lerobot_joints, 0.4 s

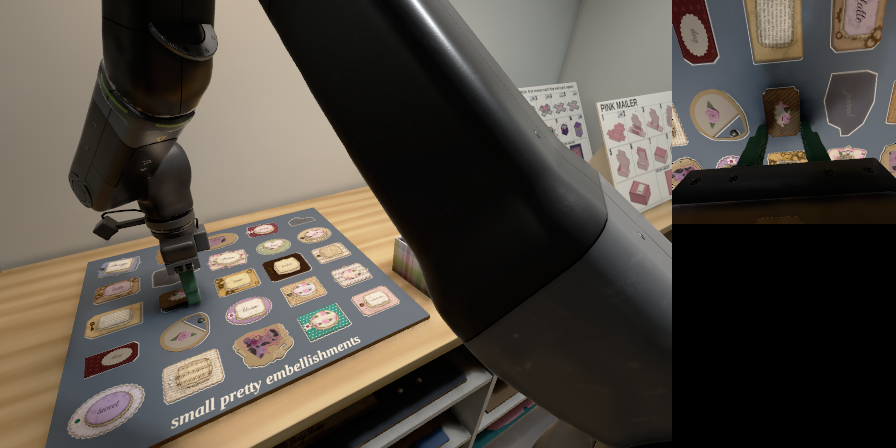R joints -30 55 72 0 53 -60, 596 232 27, 0 0 -100, 100 -1 0, 42. Torso joints 461. Base. Camera 84 215 403, 77 -41 -49, -48 -88 -1
{"j1.pos": -29.6, "j2.pos": 54.9, "j3.pos": 72.3, "j4.pos": 0.5, "j5.pos": 52.7, "j6.pos": -60.1, "grip.pos": 38, "t1.pos": 460.9, "forward.pos": 0.0, "left.pos": 0.0, "turn_left.pos": 0.0}

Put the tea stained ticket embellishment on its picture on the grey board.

{"j1.pos": -29.6, "j2.pos": 55.4, "j3.pos": 72.2, "j4.pos": 0.4, "j5.pos": 52.5, "j6.pos": -60.1, "grip.pos": 44, "t1.pos": 460.9, "forward.pos": 0.0, "left.pos": -0.1, "turn_left.pos": 0.0}
